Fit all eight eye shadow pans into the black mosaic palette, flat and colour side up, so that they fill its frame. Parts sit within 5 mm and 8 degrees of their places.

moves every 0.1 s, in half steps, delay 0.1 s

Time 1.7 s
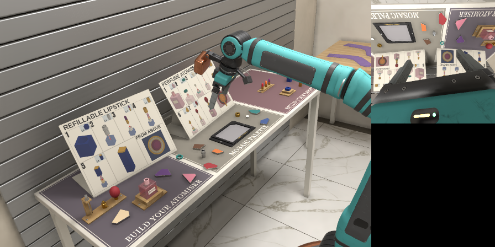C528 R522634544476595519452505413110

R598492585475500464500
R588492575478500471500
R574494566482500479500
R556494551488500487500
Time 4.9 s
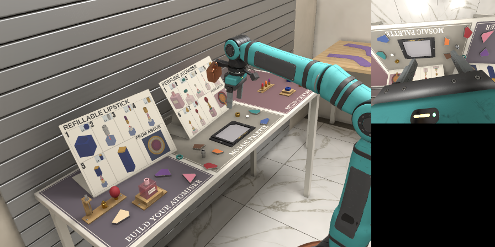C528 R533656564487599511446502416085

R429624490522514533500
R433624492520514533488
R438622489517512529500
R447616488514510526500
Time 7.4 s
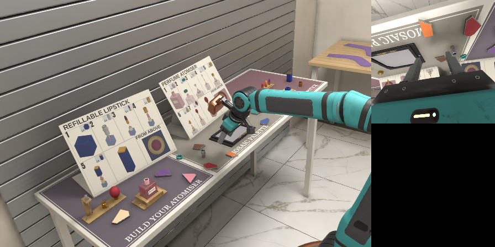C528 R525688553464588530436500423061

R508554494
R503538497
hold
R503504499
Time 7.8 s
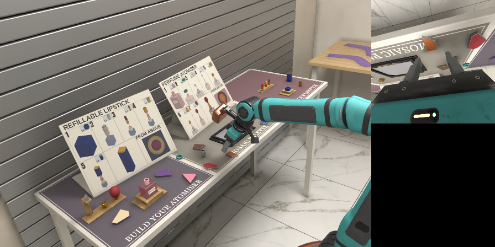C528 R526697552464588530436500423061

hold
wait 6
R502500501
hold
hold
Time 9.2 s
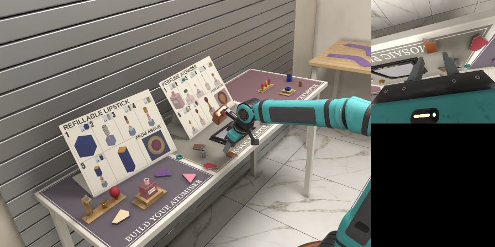C528 R527698552464588531435500424046

R508522494498508499500
R505522498
R503518499
R503512499
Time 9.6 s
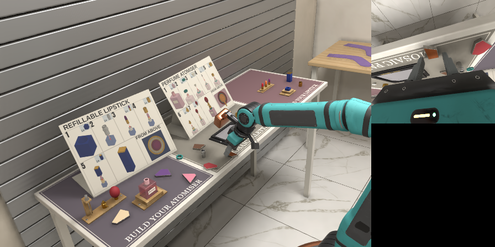C528 R528702551466589531432500427046

hold
hold
R500498500
R500498500500500500477
hold
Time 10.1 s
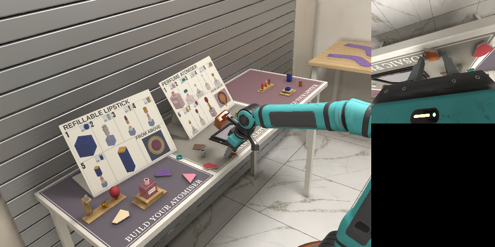C528 R528703551466589531432500427046

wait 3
R503498499500500500494
hold
hold
R501484498502500501492
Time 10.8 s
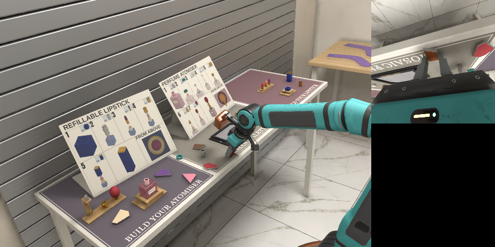C528 R528703551466589531432500427027

R502468501500502500500
R507450509498512499500
R513440524494524500500
R522442546491540501500
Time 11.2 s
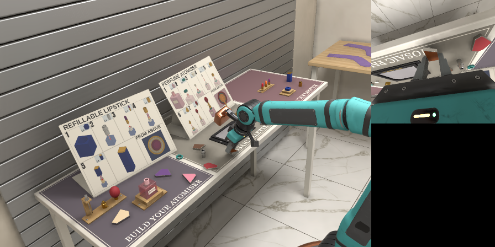C528 R529696553468589532428499431027

R531452568490552505500
R536468580489560513500
R536476585491564520500
R535482582491566525500
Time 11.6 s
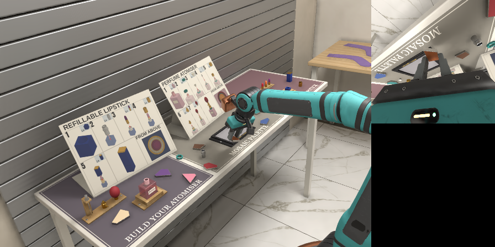C528 R534689566473590535409489459027

R534486580489566526500
R532488577488568521500
R535490576488568515500
R536494574489568502500
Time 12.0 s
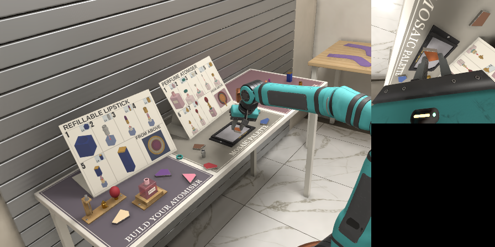C528 R540687580476589539403474500027

R539496571490566492500
R541500570492564480500
R543502566495562471500
R542510563497558465500
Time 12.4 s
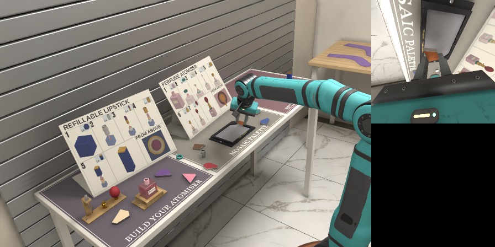C528 R547687592500592539410483539027

R537518557501550466500
R527534543504540472500
R519544526503530478500
R509544510
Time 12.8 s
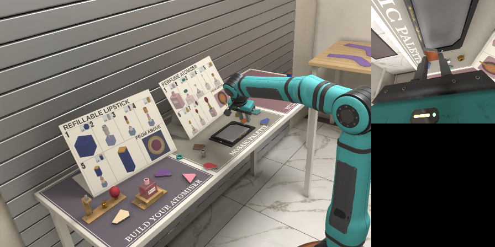C528 R552693601526590536422498562027

R504534501
R503518497501502498500
R501506496
hold
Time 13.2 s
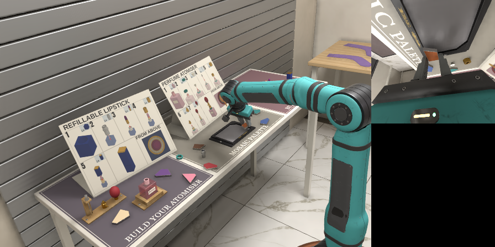C528 R553698601530589536424499565027

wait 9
R499502496
R500506494
R500510494
R499510496499498502500
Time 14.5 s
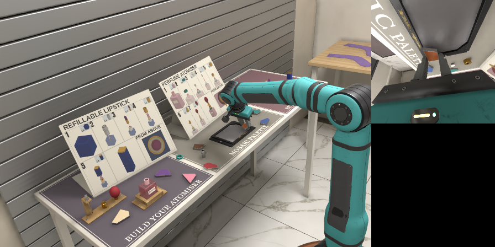C528 R553699601530589536424499565027

R501510498
hold
R505502498
R508500496
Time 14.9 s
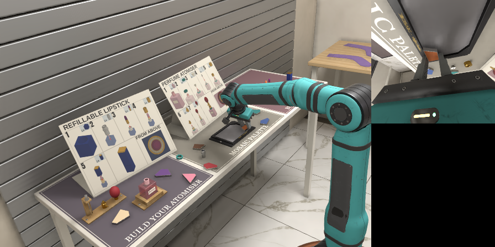C528 R553700601529589536423499564027

hold
hold
hold
R503498499501500498510
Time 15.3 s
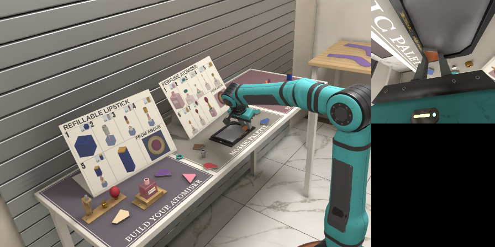C528 R554701601529589536423499564027

R503496497501500498508
hold
hold
R501498498
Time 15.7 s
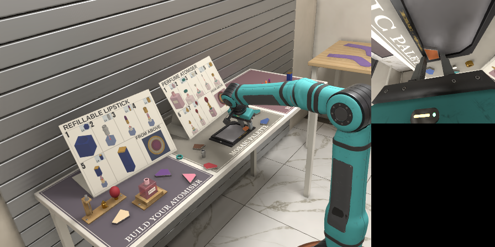C528 R554701601529589536423499564035

hold
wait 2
R501488498
R501474498
R504452501500498500500
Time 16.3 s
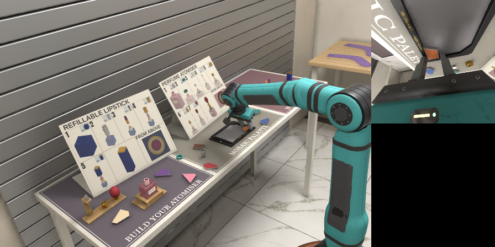C528 R554699601529589536423500564035

R513438506500494500518
R536434523500488500500
R560444540500484500535
R584460557503478499500
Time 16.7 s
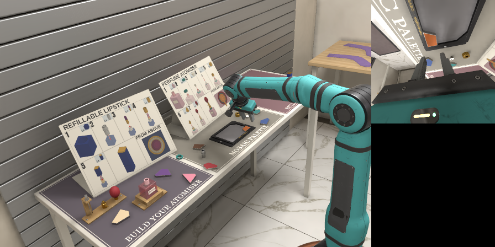C528 R559689605527589537420500559035

R595476563503476499500
R592496559503476497500
R578514550503482499500
R550538532503486499500
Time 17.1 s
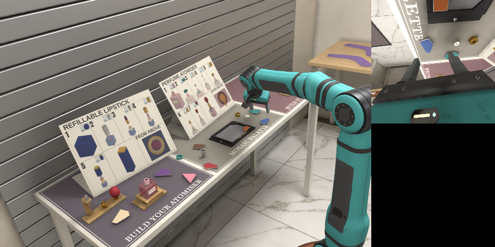C528 R574688615522588541412500548070

R528552518504492499500
R511548506
R504536499503498499500
hold
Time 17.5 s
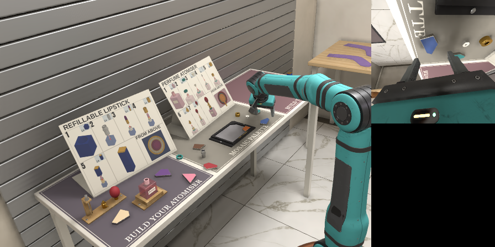C528 R578696618521588543410500544070

R501506496
hold
hold
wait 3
R499510497500500500486
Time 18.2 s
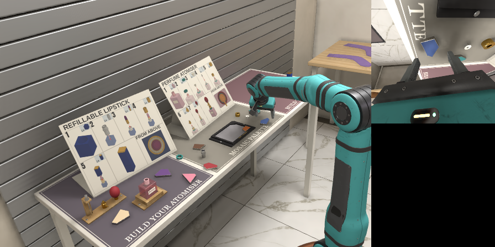C528 R578697618521588543410500544070

R499522496
R499530496
R501526498
R501516498
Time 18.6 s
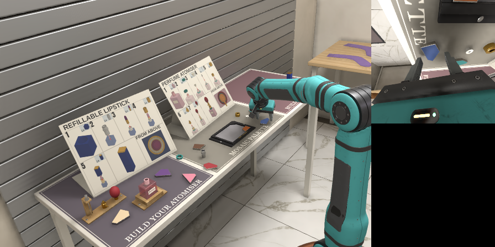C528 R578702618521588543410500544056

hold
hold
hold
R501498498500498500477
hold
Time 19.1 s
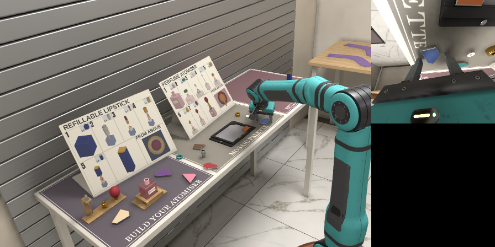C528 R578703618521588543410500544056

hold
hold
hold
hold
hold
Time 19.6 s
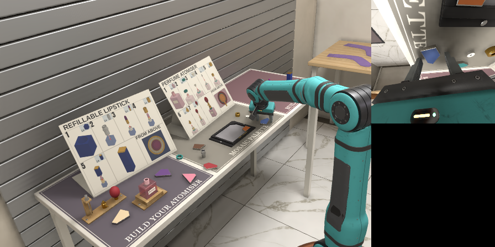C528 R578703618521588543410500543040

hold
hold
R501496496502500501493
R501496496502500501504
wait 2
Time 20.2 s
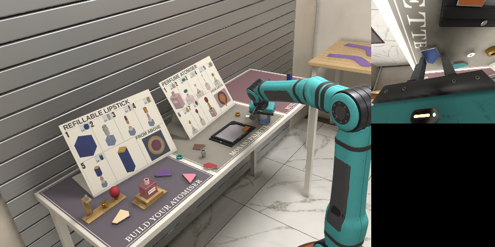C528 R578703618521587544410500543038

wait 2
R501484498500500500492
R499472497
R496458499497492503500
R489450496496480505500
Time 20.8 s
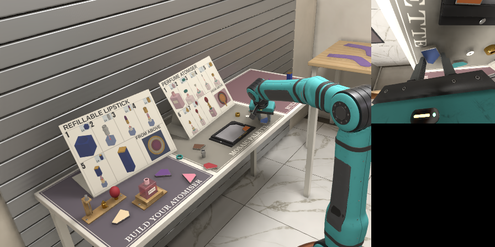C528 R578700618521588544410500543038

R475448491494464511500
R458450486495452513500
R445460483496444511500
R436468482499438508500
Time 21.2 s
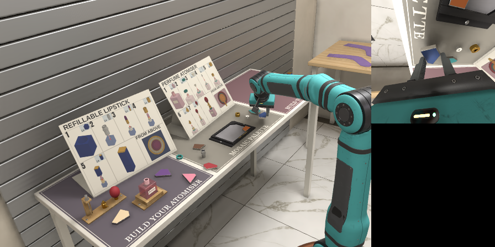C528 R573692616506590543403496522038

R433476481501434503500
R433480479503432497500
R433484479505430491500
R433488479506430489500
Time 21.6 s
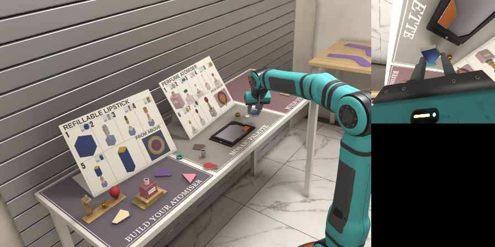C528 R561688613489590542402496482038

R432494476505432493500
R430500476503434497500
R434510477501440503500
R443522480502448505500
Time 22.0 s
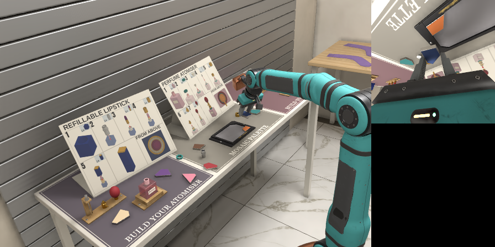C528 R549688610476590538417501444038

R463536485502460507500
R481544489504470508500
R494542494
R498532495
